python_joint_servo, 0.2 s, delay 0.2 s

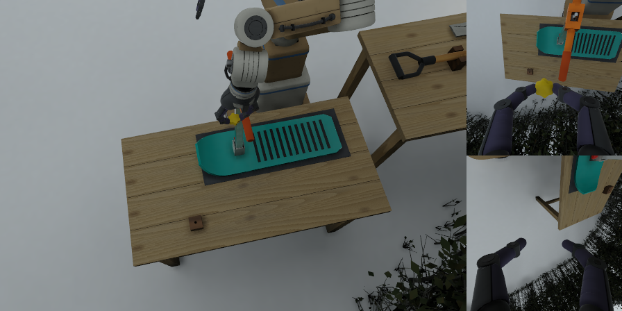R joints 77 21 -86 131 -84 -41 119, 345 -64 354, 43 36 -83, 13 88 45, 60, tips 0 -38 146, 0 38 147. L joints -9 136 5 87 -73 47 110, 333 536 582, 12 -5 -99, -99 -12 -11, 21, tips 0 19 145, 0 -18 146. Torso joints 626. Base. Camera 421 947 1379, -7 -36 -93, -98 21 -1
right.servo_j([1.348, 0.359, -1.497, 2.292, -1.465, -0.721, 2.072])
right.gripper.move(0.060)
right.move_thumb(0.000, -0.038, 0.146)
right.move_index(0.000, 0.038, 0.147)
left.servo_j([-0.165, 2.374, 0.082, 1.518, -1.282, 0.822, 1.918])
left.gripper.move(0.021)
left.move_thumb(0.000, 0.019, 0.145)
left.move_index(0.000, -0.018, 0.146)
torso.move(0.626)
base.move(0.000, 0.000, 0.000)

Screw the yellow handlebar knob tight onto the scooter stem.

right.servo_j([1.350, 0.356, -1.498, 2.291, -1.467, -0.721, 2.075])
right.move_index(0.000, 0.038, 0.146)
left.servo_j([-0.157, 2.392, 0.300, 1.872, -1.285, 0.768, 2.207])
left.gripper.move(0.006)
left.move_thumb(0.000, -0.004, 0.134)
left.move_index(0.000, 0.018, 0.127)
